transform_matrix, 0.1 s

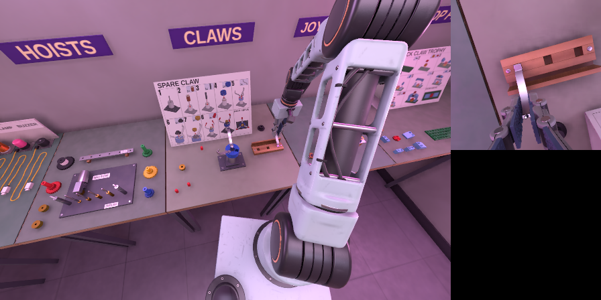R 530 -47 917, 0 0 -100, -31 95 0, 11. Camera -9 143 1519, 56 6 -83, 11 -99 0
matrix: -0.951 -0.309 0.000 0.530 -0.309 0.951 -0.002 -0.047 0.001 -0.002 -1.000 0.917; gripper: 0.011

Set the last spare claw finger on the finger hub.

matrix: -0.972 -0.233 0.000 0.529 -0.233 0.972 -0.002 -0.045 0.001 -0.002 -1.000 0.941; gripper: 0.000
